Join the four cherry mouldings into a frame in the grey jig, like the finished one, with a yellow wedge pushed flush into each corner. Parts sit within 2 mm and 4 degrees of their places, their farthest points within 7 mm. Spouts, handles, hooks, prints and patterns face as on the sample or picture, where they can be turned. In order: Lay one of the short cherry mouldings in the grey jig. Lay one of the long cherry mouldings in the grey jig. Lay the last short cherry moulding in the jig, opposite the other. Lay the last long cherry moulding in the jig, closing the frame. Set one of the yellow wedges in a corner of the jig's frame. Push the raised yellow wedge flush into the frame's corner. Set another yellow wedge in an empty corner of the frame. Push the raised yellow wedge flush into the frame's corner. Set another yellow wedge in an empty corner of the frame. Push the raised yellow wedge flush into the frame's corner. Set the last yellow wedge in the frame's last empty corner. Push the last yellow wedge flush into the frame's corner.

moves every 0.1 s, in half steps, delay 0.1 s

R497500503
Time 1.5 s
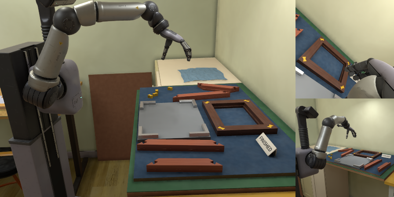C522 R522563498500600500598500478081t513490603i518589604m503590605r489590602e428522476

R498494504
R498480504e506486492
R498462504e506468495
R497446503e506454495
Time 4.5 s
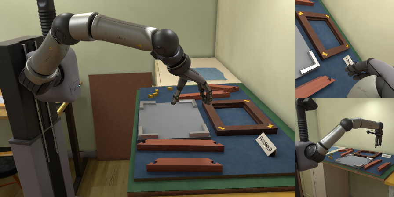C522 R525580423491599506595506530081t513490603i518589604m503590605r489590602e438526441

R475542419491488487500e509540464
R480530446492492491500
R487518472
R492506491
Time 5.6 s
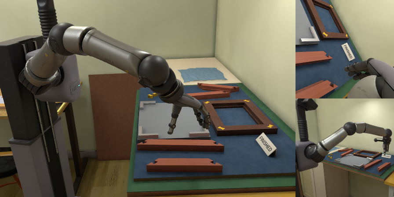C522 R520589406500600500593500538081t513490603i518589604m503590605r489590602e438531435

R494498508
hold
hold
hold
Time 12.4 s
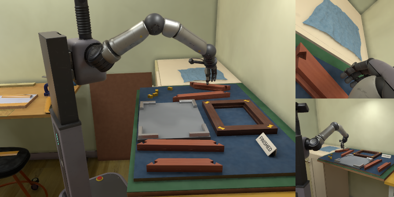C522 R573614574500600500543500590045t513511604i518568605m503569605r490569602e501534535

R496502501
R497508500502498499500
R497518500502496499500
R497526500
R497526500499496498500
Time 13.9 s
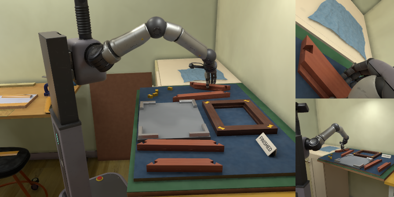C522 R573619574500600500540500592032t513519605i518564606m503563605r490569602e503537535

Rt501513499i500494499m500495499
Rt502517498i500492499m500493499
Rt502519496i500490498m500491499
Rt501518496i500489498m500490498
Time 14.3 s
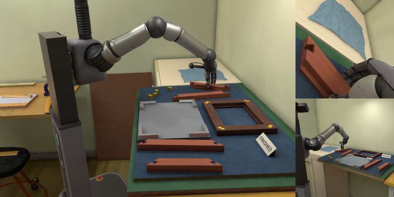C522 R573619574500600500540500592029t514521606i518563606m503563606r490569602e503537535

Rt500514496i500487497m500488496
Rt500512497i499486497
hold
hold
hold
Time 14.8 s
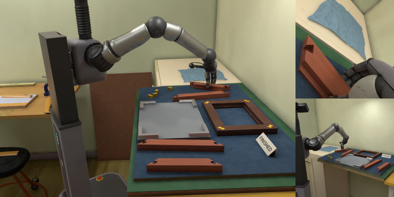C522 R573619574500600500540500592029t514518606i517560605m503560605r490569602e503537535

R497494500
R497486500
R497466500
R493446498
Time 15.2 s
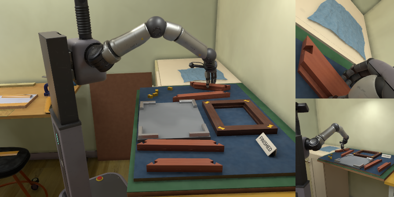C522 R573618574500600500540500592030t514517606i517559605m503559605r490569602e503537535

R482434489500496500500e482468497
R469436473500494500500
R450452451500488500500
R429472429500484500500
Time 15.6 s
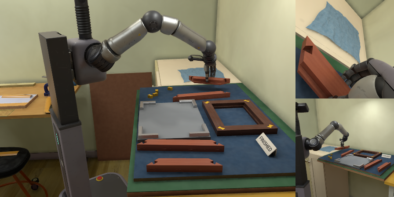C522 R570608571500600500538500592030t514517606i517559605m503559605r490569602e499531534

R413486414501480502500
R402494407501480502500
R398498406501478502500e443478417
R398500406500478500500
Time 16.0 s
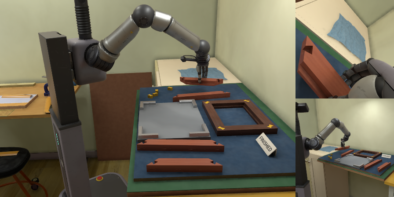C522 R556605557500600501528499596029t514517606i517559605m503559605r490569602e491524521

R398500403498476501500
R398500403498476501500e441478453
R397500401498478501500e451466495
R398500403498478501500e462456530
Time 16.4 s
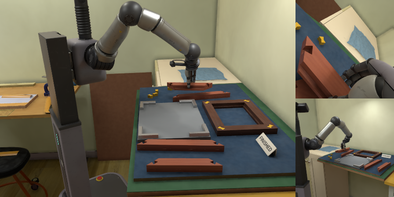C522 R540606541500600501515499599029t514517606i517559605m503559605r490569602e479520509

R401500403500478500500e474460541
R404502406500478500500e484472537
R412514412500480500500e501486528
R425524425498484501500e514498522
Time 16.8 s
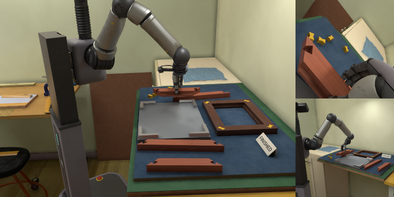C522 R524606525500600501502499600029t514517606i517559605m503559605r490569602e472513513

R446526446498488501500e523506517
R466520469e523508512
R483510486e518508506
hold
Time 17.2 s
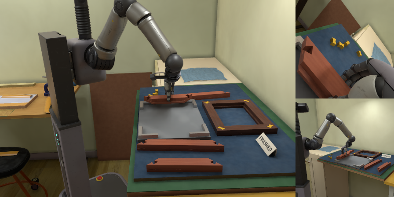C522 R515610516499600501496499600029t514517606i517559605m503559605r490569602e474513516

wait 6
R498500501
hold
hold
hold
hold
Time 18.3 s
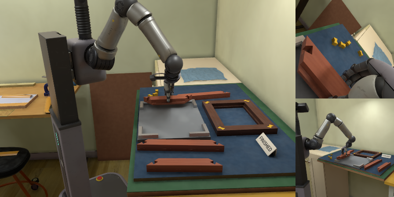C522 R515611516499600501496499600029t514517606i517559605m503559605r490569602e475513517

R495502504493498501500e513502515
R497506508487496500500
R497510508e523502533
R498512507493498501500e524506525
R497512503e522510513
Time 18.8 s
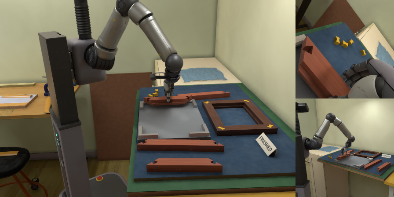C522 R515612516499600496494504600029t514517606i517559605m503559605r490569602e476512521

R496512501e517510501
R496512501
R495512504
hold
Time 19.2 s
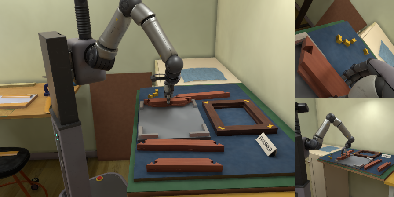C522 R515614516498600495494505600029t514517606i517559605m503559605r490569602e478513522

R497504503
hold
hold
hold
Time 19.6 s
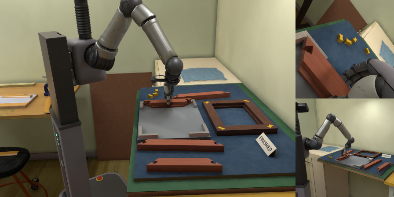C522 R515615517498600495494505600029t514517606i517559605m503559605r490569602e479514522

Rt499504499i500501500m500501500
Rt500501500i500501500m500501500
R498494501t500499500i500501500m500501500r500502500
R500484503t500498500i500502500m500502500r500503500
R506468508t500497500i500503500m500503500r500505500
R517454514t500492499i500507500m500507500r500507500
R540456529502498499500i500507500m500507500r500507500
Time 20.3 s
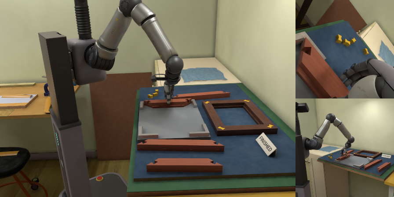C522 R515613517498600494494505600036t514514606i517562605m503562605r490572602e478513523

R566466543504498499500t499496499i500504500r500503500e527512522
R588482557504496499500t499500499r500498500
R603492565504496499500t499502499r500495500
R611498571504496499500m501500500r500494500
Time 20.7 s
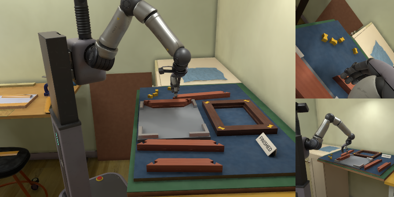C522 R525607523499600496493504600048t513508605i517568605m503568605r490577602e480513527

R612500573506496498500r500494500e571560521
R608504571506496498500e572566523
R597512564506496498500e568570521
R577524550
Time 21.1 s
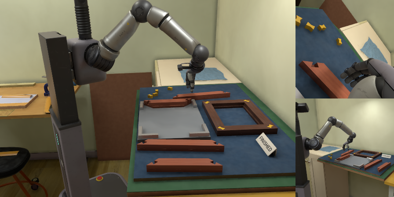C522 R544607535499600498490502599046t513510604i517568605m504569605r490570602e491521531

R553534534503498497500
R528532521
R511522509
R501510504
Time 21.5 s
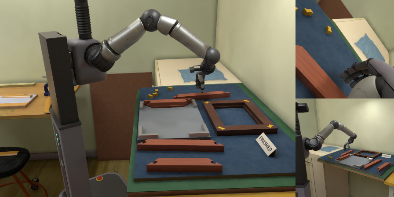C522 R556612542499600500488500599046t513510604i517568605m504569605r490569602e499530533

hold
hold
R496500501
hold
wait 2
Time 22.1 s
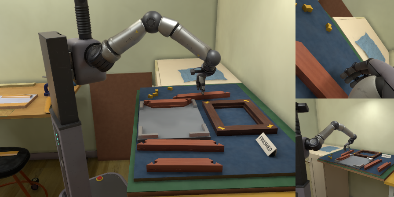C522 R556614542500600500488500599046t513510604i517568605m504569605r490569602e499531533

R496502501
R496508501500498500500
R497518500
R497524500500496500500
R497522500500496500500
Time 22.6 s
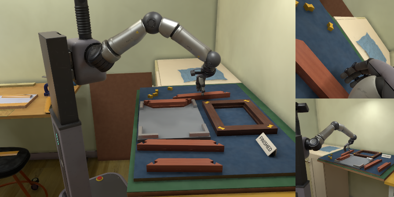C522 R556616542500600500488500599046t513510604i517568605m504569605r490569602e500532533

R496518501
hold
hold
hold
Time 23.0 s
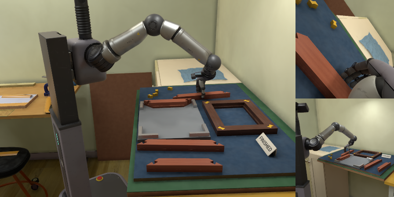C522 R556619542499600500486500599046t513510604i517568605m504569605r490569602e501534532

hold
Rt501513500i500493500m500493500
Rt502514500
Rm500494500
Rt501510500
Rt501513499i501495500m499496500
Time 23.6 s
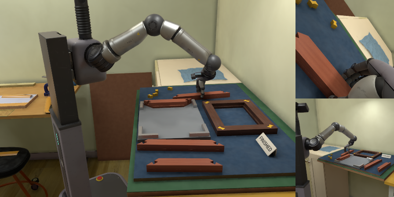C522 R556619542499600500486499599032t514519605i517563605m504563605r490569602e501534532

Rt502517498i501493500m499494500
Rt502519495i501490498m499491499
Rt501516496i500488498m500489498
Rt500513496m501487496
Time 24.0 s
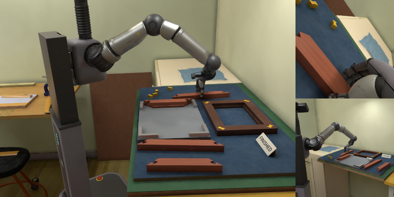C522 R556618542500600500486499599030t515522606i518564606m503564606r490569602e501534532

Rt498511497
hold
hold
R497496500
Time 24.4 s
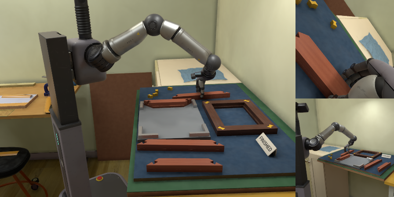C522 R556619542500600500486499599030t514519606i518561606m503560606r490569602e501534532

R497488500
R497468500
R494450500
R485438492500506500500e482470500
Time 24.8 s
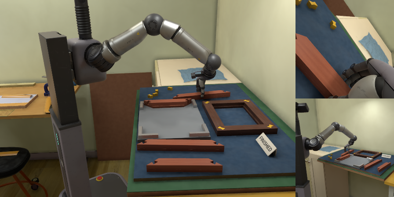C522 R556617542499600500486499599030t513518606i518560606m503560605r490569602e501534532

R473438481500516500500e471460496
R455450462500532500500e456446485
R435468445500546500500e442438476
R415484428500558500500e433436468
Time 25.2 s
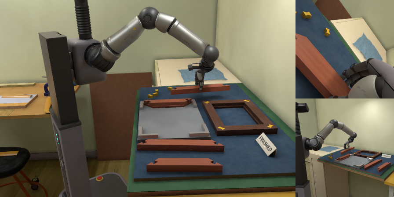C522 R554609540500600500491500600030t513517606i518560606m503560605r490569602e495526532

R403492420500566500500e427440470
R397498417498570501500e435448492
R397498417500572503500e452460520
R399500415500572503500e471472543
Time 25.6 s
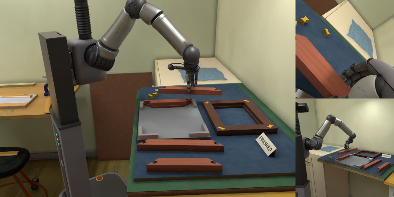C522 R538606526500600501530499596030t513517606i518560606m503560605r490569602e482514528

R399498415498572501500e489486552
R399498413498572501500e503496550
R399498413497572500500e506500532
R399498413498572501500e513506518
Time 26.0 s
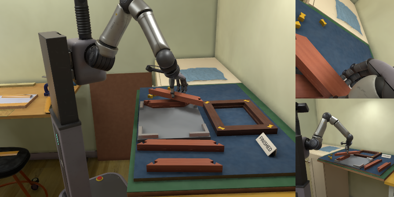C522 R522606512499600501566500575030t513517606i518560606m503560605r490569602e478510535

R399498415498572501500e508506501
R399498415498570501500e503504485
R401500419498568501500e512510477
R411504426498562501500e523518475
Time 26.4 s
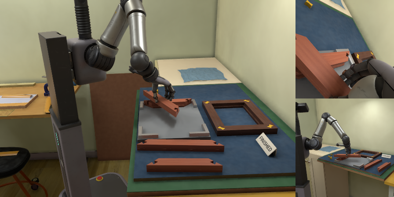C522 R505606497500600501591500541030t513517606i518560606m503560605r490569602e478510537

R427510439498552501500e525520471
R449512459498536501500e517516470
R468512475500520500500e509510474
hold
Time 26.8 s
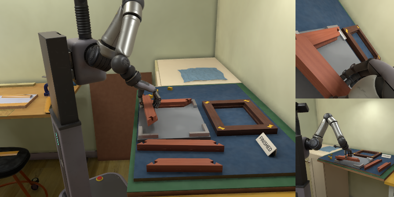C522 R493607486500600501599500510030t513517606i518560606m503560605r490569602e481512533

hold
hold
hold
R498500501500504503500
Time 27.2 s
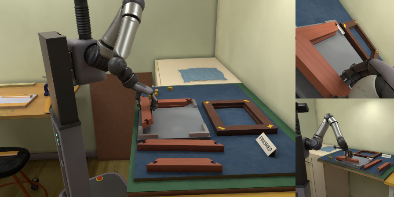C522 R491608485500600501600500507030t513517606i518560606m503560605r490569602e481513531

R501504502501508504500
R503508503501510504500
R503512503
R500512503
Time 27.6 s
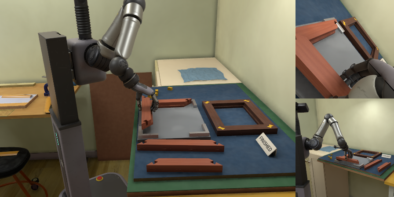C522 R491609485498600501600502503030t513517606i518560606m503560605r490569602e482513532

R498512501
R498512501
R498514501
R498514501
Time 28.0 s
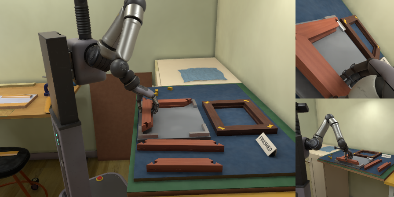C522 R492611485497600501600503502030t513517606i518560606m503560605r490569602e482514531

R498514501
R498512501
R497514500
R497512500
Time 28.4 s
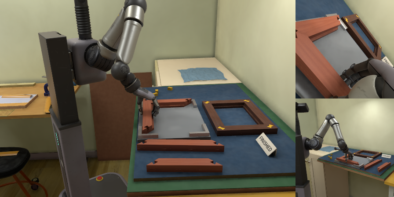C522 R492614485497600501600503502030t513518606i518560606m503560605r490569602e483515529

R496508501
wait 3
R496500501t499505499i500495499m500494498
Rt500501500i500499500m500499500
Rt500499500i500501500m500501500r500501500
Rt500498500i500503500m500503500r500503500
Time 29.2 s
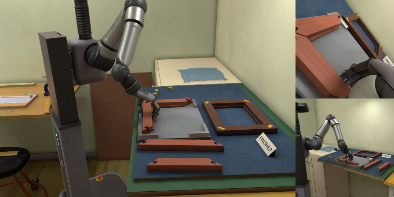C522 R492615485497600501600503502030t513517606i518560606m503560605r490569602e483515528

Rt500497500i500504500m500503500r500504500
Rt500494500i500505500m500505500r500506500
Rt500493499i500507500m500508500r500507500
Rt500496499i499504500m500504500r500503500
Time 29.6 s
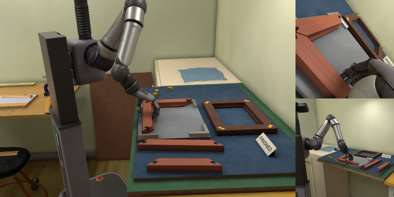C522 R492615485497600501600503502038t513513606i518565606m503564606r490573602e483515527

Rt500499499r500499500
Rr500495500
R498496501i500499500r500494500
R498490501t500501500r500494500
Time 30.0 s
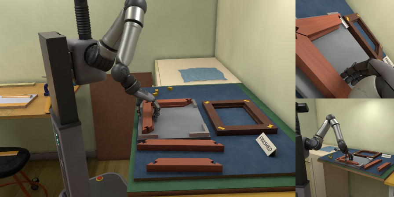C522 R492615485497600501600503502046t513510605i517569606m503568606r490574602e483515527

R496478501499500498500
R496462501497500497500
R496452501
R497454503499500496500
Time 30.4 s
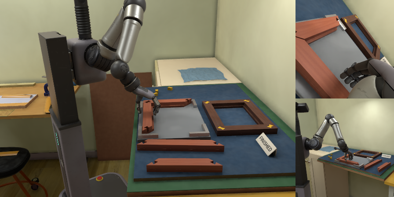C522 R492612485498600501600502502045t513510605i518568606m503568606r490569602e482514530

R497466503
R497480500
hold
R497496500499500498500
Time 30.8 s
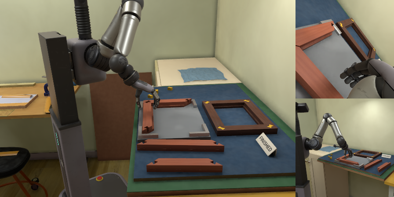C522 R492606485500600500600500502045t513511605i518568606m503568606r490569602e480512534

hold
hold
hold
B500498495
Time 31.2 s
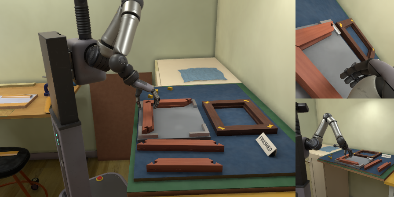C522 R492606485500600500600500502045t513511605i518568606m503568606r490569602e480512535

B500495483
B500490468
B500485454
B499481443
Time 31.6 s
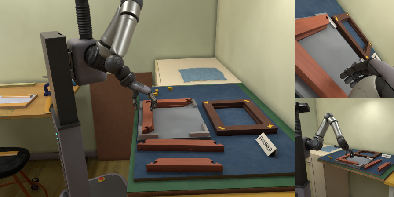C522 R488606477500600500600500495045t513511605i518568606m503568606r490569602e479512529

B498478434
B497477429
B497477427
B497478429
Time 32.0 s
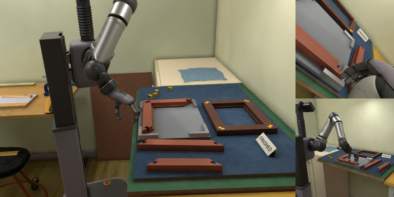C522 R472606454500600500597500475045t513511605i518568606m503568606r490569602e474511508

B498479433
B499481441
R501500502 B499485452
B499489465
